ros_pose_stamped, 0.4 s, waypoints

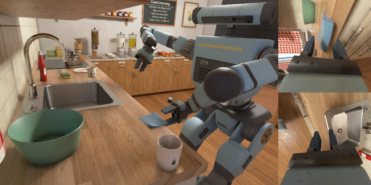R 451 -249 190, 52 29 -80, 85 -9 52, 26. L 446 47 11, 98 0 -22, -22 0 -98, 55. Camera 898 666 396, -42 -85 -33, -90 43 4
right_pose: {position: {x: 0.4515, y: -0.2488, z: 0.1897}, orientation: {x: 0.674, y: 0.669, z: 0.303, w: 0.085}}
right_gripper: {position: 0.0256}
left_pose: {position: {x: 0.4457, y: 0.0469, z: 0.0114}, orientation: {x: -0.551, y: 0.553, z: -0.443, w: 0.441}}
left_gripper: {position: 0.0553}

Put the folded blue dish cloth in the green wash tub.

right_pose: {position: {x: 0.4514, y: -0.2489, z: 0.1895}, orientation: {x: 0.674, y: 0.669, z: 0.303, w: 0.085}}
left_pose: {position: {x: 0.4652, y: 0.0467, z: 0.0051}, orientation: {x: -0.526, y: 0.530, z: -0.470, w: 0.470}}
left_gripper: {position: 0.0000}
